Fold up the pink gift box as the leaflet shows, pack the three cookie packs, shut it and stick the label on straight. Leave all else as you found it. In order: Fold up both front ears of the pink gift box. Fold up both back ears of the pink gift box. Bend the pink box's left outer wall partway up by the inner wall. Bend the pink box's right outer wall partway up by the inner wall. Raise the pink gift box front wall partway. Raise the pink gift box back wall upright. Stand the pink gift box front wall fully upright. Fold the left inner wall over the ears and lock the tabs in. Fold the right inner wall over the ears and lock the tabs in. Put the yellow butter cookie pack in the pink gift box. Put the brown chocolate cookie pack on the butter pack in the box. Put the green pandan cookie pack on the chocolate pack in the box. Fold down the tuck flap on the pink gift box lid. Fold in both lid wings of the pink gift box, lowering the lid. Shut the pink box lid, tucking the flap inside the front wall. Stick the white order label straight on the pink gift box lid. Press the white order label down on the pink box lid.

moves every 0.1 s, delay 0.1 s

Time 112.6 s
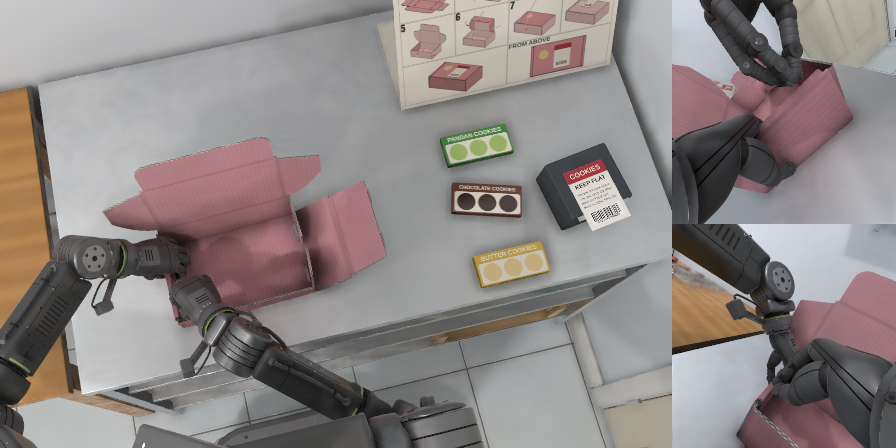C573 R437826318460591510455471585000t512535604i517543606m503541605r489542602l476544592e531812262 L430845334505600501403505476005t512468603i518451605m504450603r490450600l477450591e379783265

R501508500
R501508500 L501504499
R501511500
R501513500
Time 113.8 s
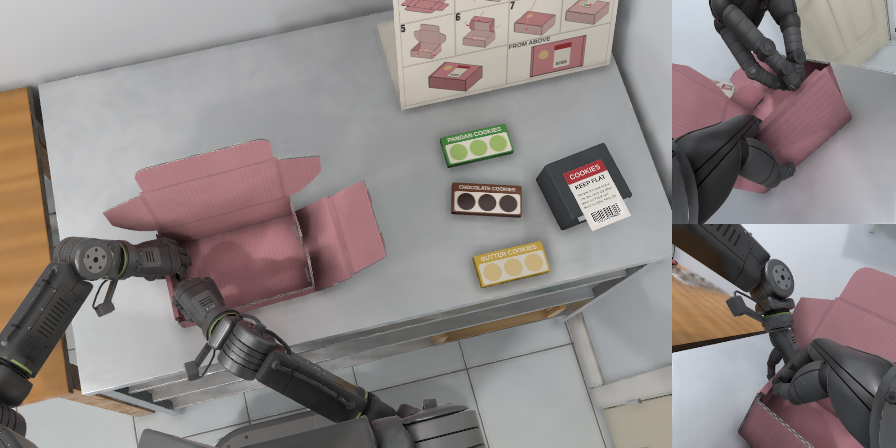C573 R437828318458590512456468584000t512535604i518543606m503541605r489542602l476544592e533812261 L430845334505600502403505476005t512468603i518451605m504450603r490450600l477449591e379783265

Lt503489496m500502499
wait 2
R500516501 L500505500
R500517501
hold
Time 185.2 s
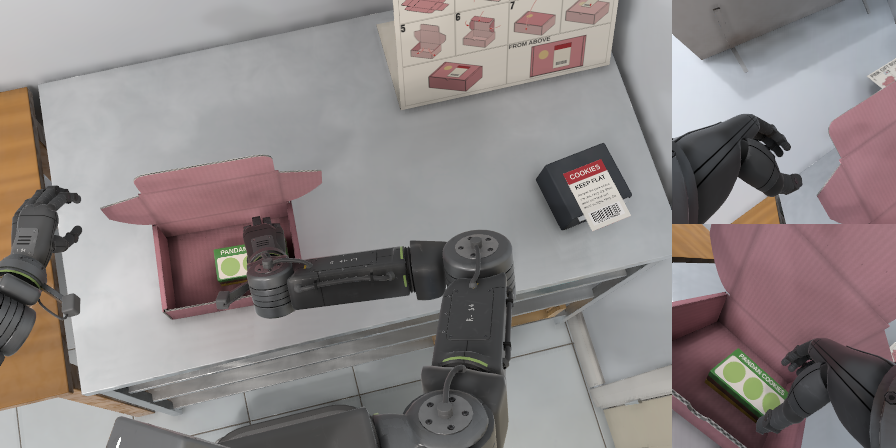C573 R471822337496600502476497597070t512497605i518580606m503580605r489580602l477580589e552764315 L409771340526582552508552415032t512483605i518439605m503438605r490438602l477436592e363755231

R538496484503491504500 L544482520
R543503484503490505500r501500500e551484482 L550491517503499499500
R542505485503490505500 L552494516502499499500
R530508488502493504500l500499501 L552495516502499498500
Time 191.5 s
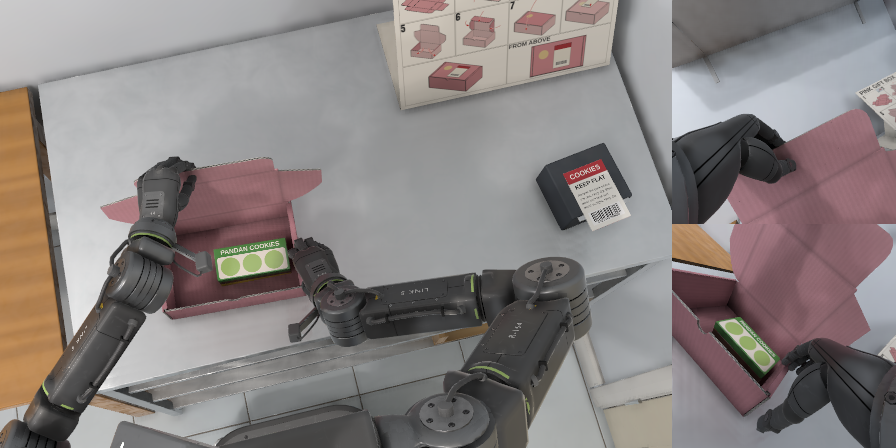C573 R489828330487599508462487592070t512498605i518580606m504581606r490581602l477581590e574760305 L448780357527576559514557419000t513465604i517454604m505456605r490457603l477454591e397783254

hold
Li499517492r501506497l500502500
hold
hold
hold
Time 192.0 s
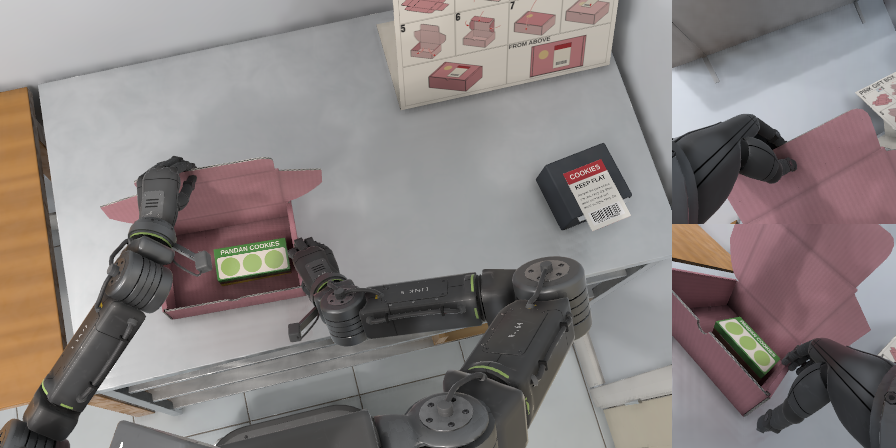C573 R489828330487599508462488592070t512498605i518580606m503580606r490581602l477581590e574760305 L448780357527576559514557419000t514466604i519454604m507457604r490459602l477455592e397782254

Le496498502
Le485489508
Li497516492m497511493l500503499e474479514
Rm499502501 Le469472518
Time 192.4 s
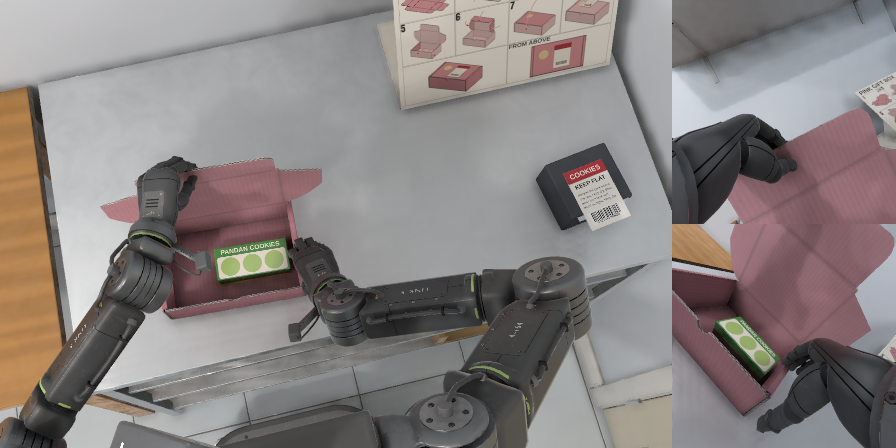C573 R489828330487599508462488592070t512498605i518580606m503581606r490581602l477581590e574760305 L448780357527576559514557419000t515466604i519454604m507457604r490459602l477455592e394781255

Le469468521
Lm499509494e472466521
Rm499502501 L500501497504499500500e481478510
L501502492510499500500e493497494
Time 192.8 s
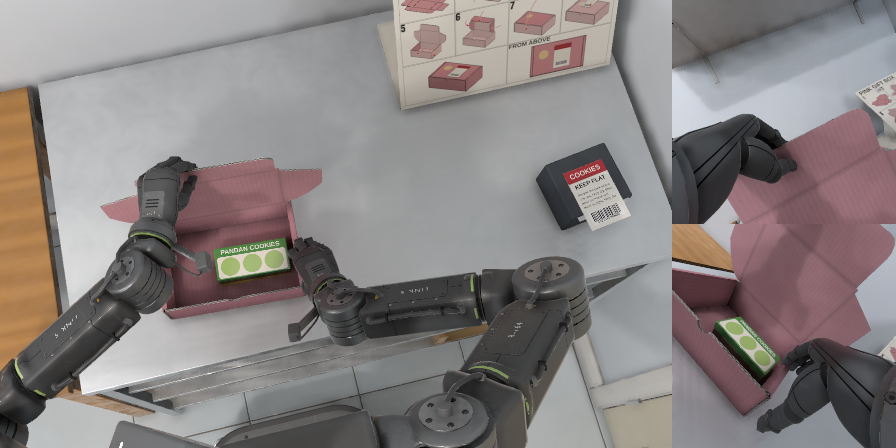C573 R489828330487599508462488592070t512498605i518580606m503580605r490581602l477581590e574760305 L448780357527576559514557419000t514466604i519454604m505457604r490459602l477456591e384770262

R501505499 L502506489517499501500e504515479
Rm500503501 L502510489521499502500
L502515492521499503500m498510494r501506497
L501518497518499503500
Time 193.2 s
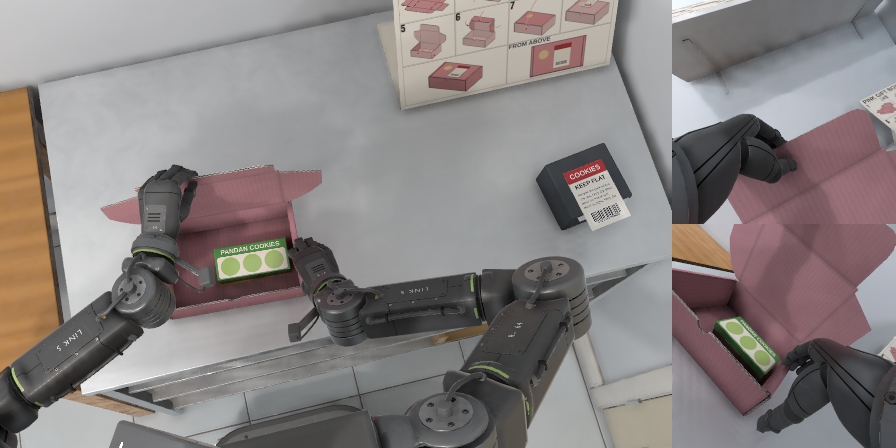C573 R489828330487599508462488592070t512498605i518580606m503581605r490581602l477581590e574760305 L448780354526566570513570429000t515466604i519454604m507457604r490459602l477455591e382771258

R500505501 L501520500516499502500
L500522503514499501500t503468480m497512493r502508496
R500506502m500500501 L500524504514499501500t503467479i497518491m497509495r501506497l500502500
R500506501m500499501 L500525506513499502500
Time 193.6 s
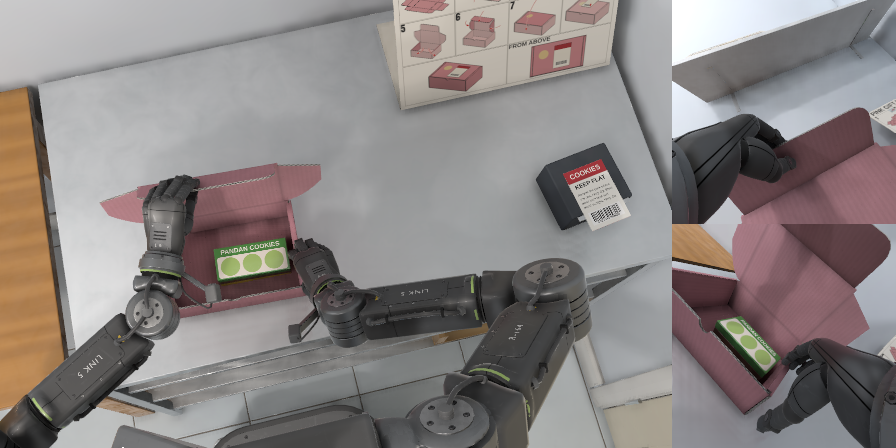C573 R489828329488599508462488592071t512498605i518580606m503582605r490581602l477581590e574760305 L448784353523551583510583446000t515464603i519454605m507455605r489457603l477455592e388778251

L499525506513499502500
Rm499499501 L499524507513500501500t505467479i498516492r502509496l501504499
L499524506513500501500e508500516
L499524506513500501500t506466477i498514493
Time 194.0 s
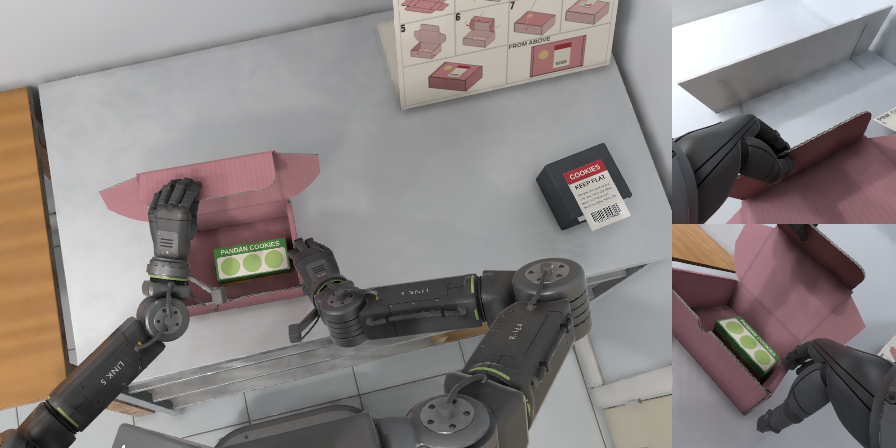C573 R489828329487599508462487592071t512498605i518580606m504582605r490581602l477581590e574760305 L448790355521539590507591459000t513465604i518456604m505455605r488454603l477455592e393781251

L499524506513500501500
Rm499499501 L499524506513500501500t506465477i497512494l500503499
L500521504509501501500
Rm499498502 L500516502t505466478i497515492r502510496l501504499
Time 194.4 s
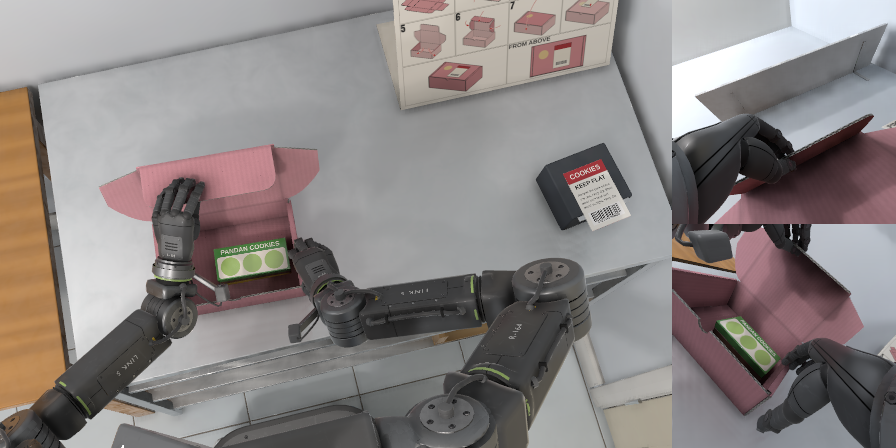C573 R489828329487599508462487592071t512498605i518580606m503582605r490581602l477581590e574760305 L448796357520520596504598479000t513465604i519456604m506453605r489452604l477454593e397781258

hold
hold
Rm500498502
hold
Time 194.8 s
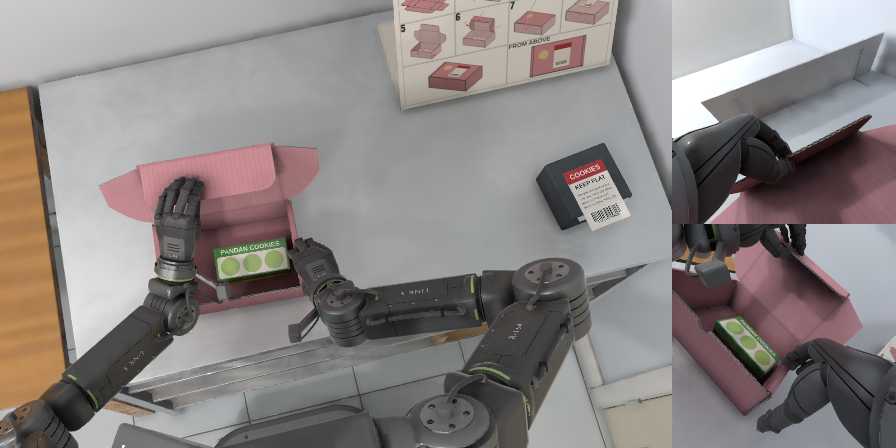C573 R489828329487599508462487592070t512498605i518580606m503582605r490581602l477581590e574760305 L448798358521514597503599485000t512465603i517455604m506452605r489450604l476453593e399781260

hold
Rm500497502 L501503495494500498500t504477488i499511495m498509496r501507497l501503499
L502497490492500498500t501494498i500503499m499502499r500502499l500501500
R500505500 L502493486490500498500t500501500i500499500m501500500r500499500l500499500
L502490485491501498500t501501500i501499500m501499500r500499500l501499500
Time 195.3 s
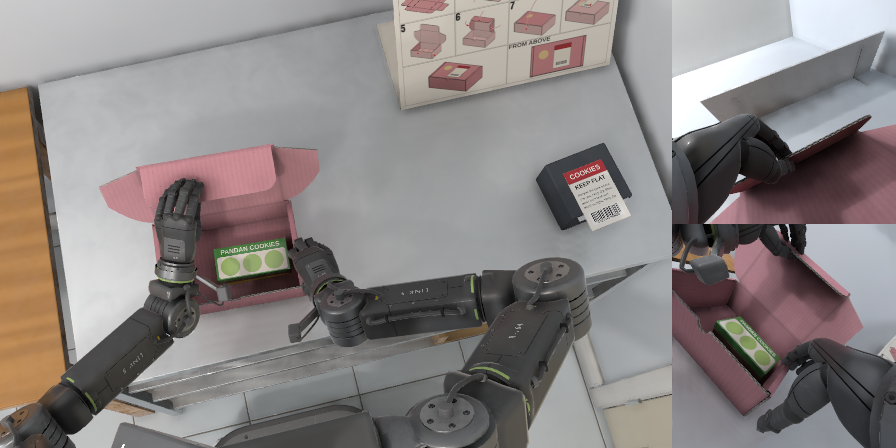C573 R489828330487599508462487592070t512498605i518580606m503581605r490581602l477581590e574760305 L448797356520517596503598482000t511465603i516454604m505451606r489450604l476452593e397782258

R501504500 L502488485492501498500t500501500i500499500m501498500r501498500l501499499
L502486486492500498500t500499500i500501500m500500499r501500500
R501504499 L502485486489499497500t500504500i500497500m501496500r500496500l500495500
R501504499 L502483485486499497500t501512500i500488500m500491500r500490499l501487499
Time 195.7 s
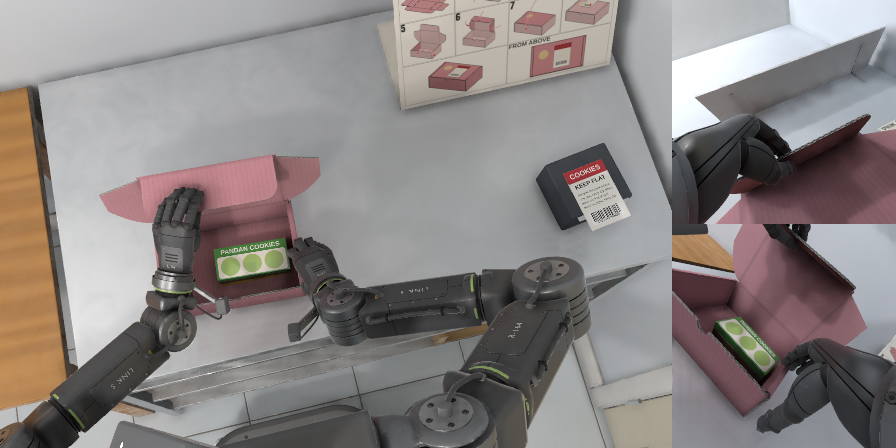C573 R489828330487599508462488592070t512498605i518580606m504580605r490581602l477581590e574760305 L449793351522526594505596472003t511467604i517452605m506450605r489448604l477451593e393781251

R501503499 L503482484484500497500t501513500i500485499m498491500l499488499
R501502499t500501500i500498500m500497501r500497500l500497501 L503481482484500497500t501504501i500492500m499501500r500501498l500497499
R505494500t500507500i500492500m500492500r500491500l500492502 L504482477487501498500t500505501i500496501m498499500r500499499l500497500
R510484500t500511500i500489500m500489500r500488500l500488502 L505483472490501498500t500505501i500498501m499496500r500497499l500496500
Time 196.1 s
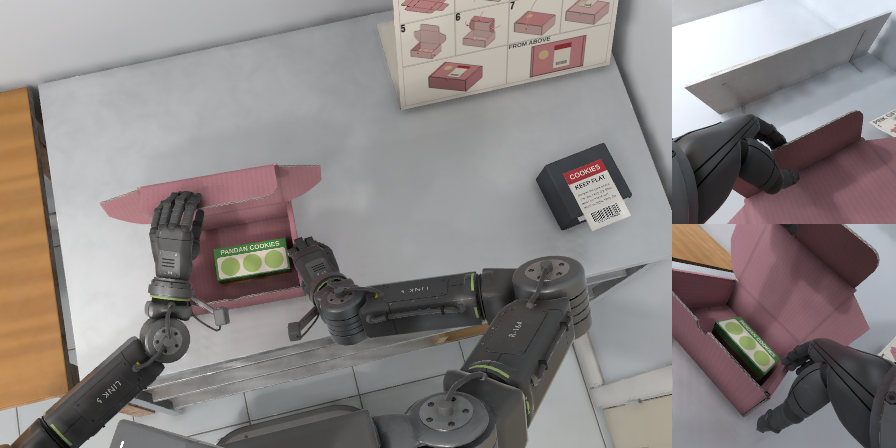C573 R489828330488599508462488592069t512498605i518580606m504580606r490580602l477580590e574760305 L450788346522542588509589455024t512477604i517439604m505442605r489440603l477440592e390781244

R514475501t500510500i500489500m500489499r500488500l500489500 L506483468492500499500t500506500i500499501
R515472501499500501500t500509500i500490500m500489500r500493500 L504485467493500498500t500502500i500502500m499498500r500499500l500499500e488493485
R516476506499503506500t500509500i500495500m500494500r500495500l499499499 L489491473494499492500t500503500i501500500m499498500r500499500l500498500e484490482
R517481512498507511500t500502500i500496500m500495500r500497500l499500500 L471499480495497485500i500499500l500499500e479485477
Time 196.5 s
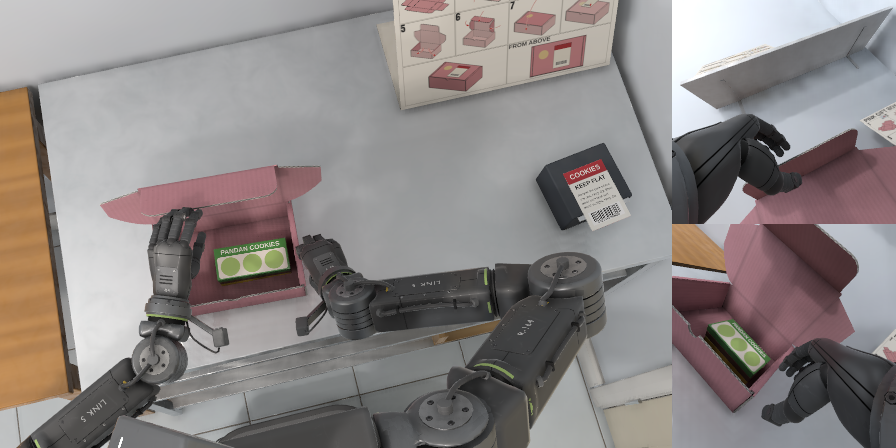C573 R493821330488599506462490592045t512509605i518567606m504567605r490567602l478565592e579755305 L452782336523552582511583445031t512482605i517438606m504439605r489438602l477436592e386780238

R517486516497510515500t500503500 L458505486495496480500
R518487517497511516500t500502499i500497499 L454507488495496478500
R518488517497511517500t501508499i500496499m500498499 L453507488495496478500
R519487516497511517500t500502500i499500500m500500499 L454506488495495479500
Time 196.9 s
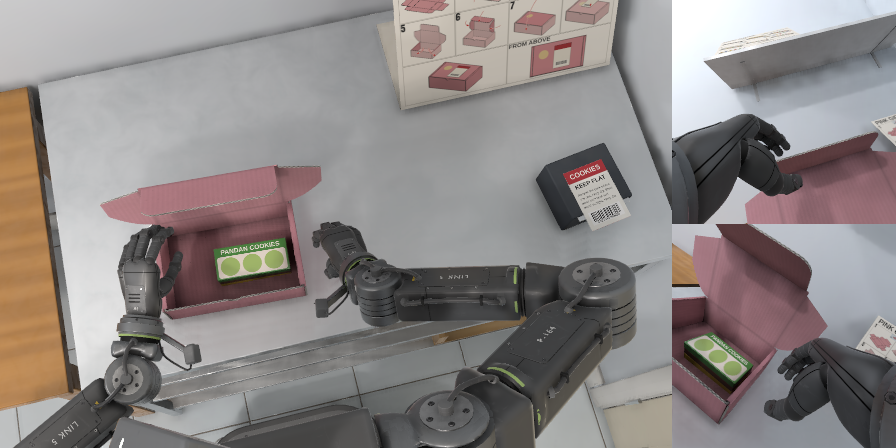C573 R498815335473596505473488596036t512514605i518562605m504562606r490564602l477565592e587749301 L440783330531551580529575440034t512484605i517437606m503437605r489437602l477435592e378774229

R519488516497511517500i500502500m500501500 L457507494492496482500e478474486
R519487516497512517500 L461509502489498484500
R518488516497512517500i500501500 L463510508486499485500
R518488517498511517500t500499500 L464510509485499486500
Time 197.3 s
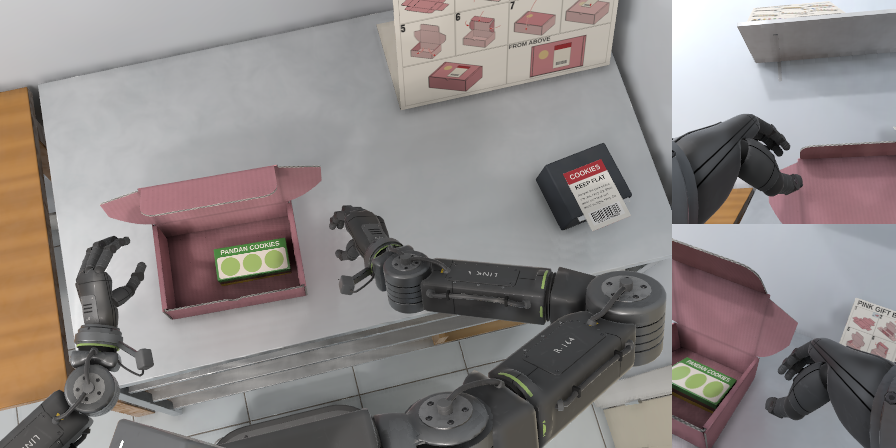C573 R504810341455589506489488599033t513517605i518563605m504563605r490564602l477565592e593745295 L425785327540550577547560436034t512484605i517437606m503437605r489437602l477435592e371765223

R518488517498511517500e510490490 L465509509485500486500
R517488517498511516500 L465509508485500487500
R508488521497511516500 L465509508485500487500
R499488526497510515500 L466510510484500487500
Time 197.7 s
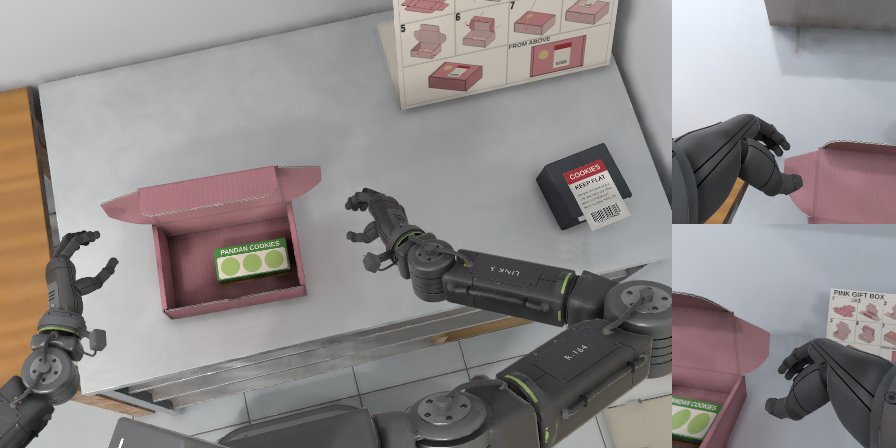C573 R510806348439578510505491599034t512516605i518563605m504563605r490564602l477565592e597741292 L413789330550555567556539427034t512484605i517437606m503437605r489437602l477435592e364756224

R492487530498510515500 L474512521485500487500
R490487532498510514500 L483513533486500488500
R490488532498510514500 L490514541487500488500
R490488530498509514500 L494513541488500489500
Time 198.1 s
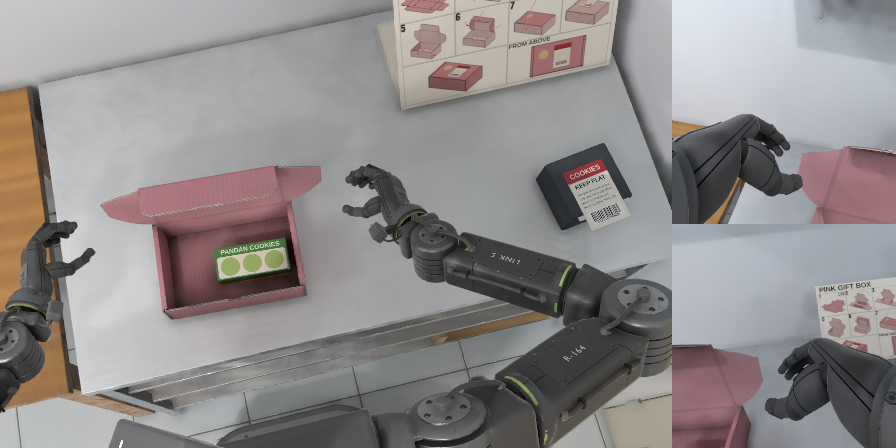C573 R508801358427567516518496598034t512516605i517563605m504563605r490564602l477565592e595744293 L404794337559558557560515422034t512484605i517437606m503437605r489437602l477435592e361750230

R493491520499506510500 L496508529491500492500
hold
hold
R500499498500501500500
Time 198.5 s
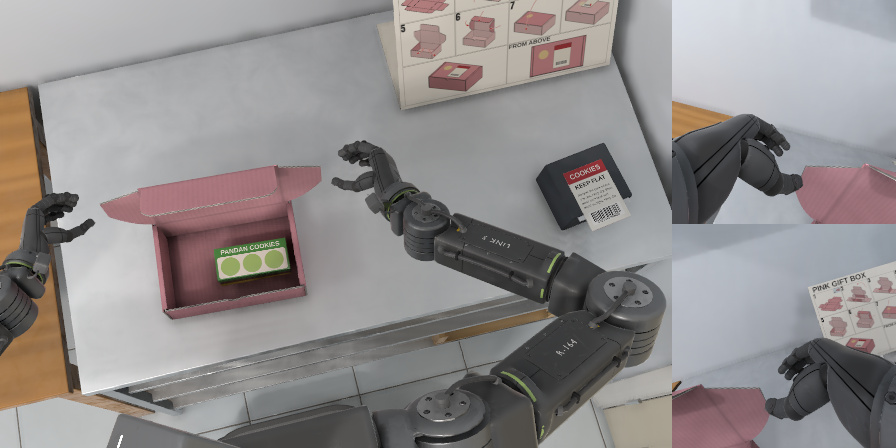C573 R505798367421557521526502596034t512516605i517563605m504563605r490564602l477565592e592747295 L402797348565557550561500421034t512484605i517437606m503437605r489437602l477435592e361749241

hold
hold
hold
hold
